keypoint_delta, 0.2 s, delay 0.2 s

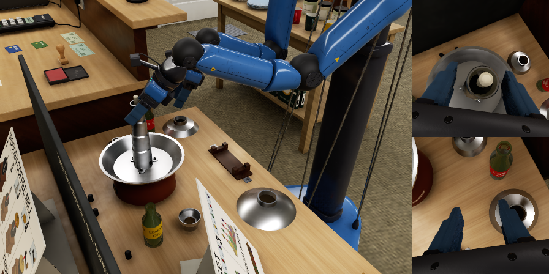R -91 605 1099, -45 89 -10, -22 0 98, 53. L -183 507 851, -64 76 7, 11 0 99, 66. Base. Camera 769, 0 57 82, 100 -1 0

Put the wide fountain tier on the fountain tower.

R501500500 L547472495502501517500501481 B500500500
